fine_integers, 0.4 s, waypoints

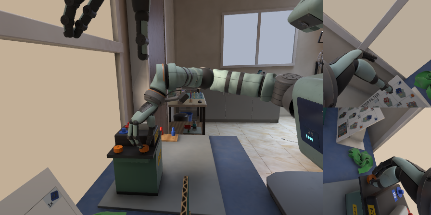R 560 -1 199, -1 0 -100, 73 69 -1, 14, tips 12 26 105, 20 53 105, 5 53 105. L 536 240 446, 34 0 -94, -94 0 -34, 81, tips 13 10 103, 18 -89 104, 3 -90 105. Base. Camera 426 501 413, 15 -96 -22, -99 -15 -4
56020,-95,19854,-12353,-28771,114,1427,1221,2620,10461,1979,5299,10533,531,5315,10472,53585,24003,44561,-20317,20335,-3565,8060,1272,1030,10332,1783,-8903,10426,340,-8952,10525,0,0,0

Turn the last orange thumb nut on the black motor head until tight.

56065,-92,19356,-24241,-19861,141,1377,1229,2633,10461,2014,5337,10567,534,5238,10533,53741,24003,44479,-20334,20348,-3562,8060,1271,1030,10332,1783,-8903,10426,340,-8952,10525,-3,-13,-4
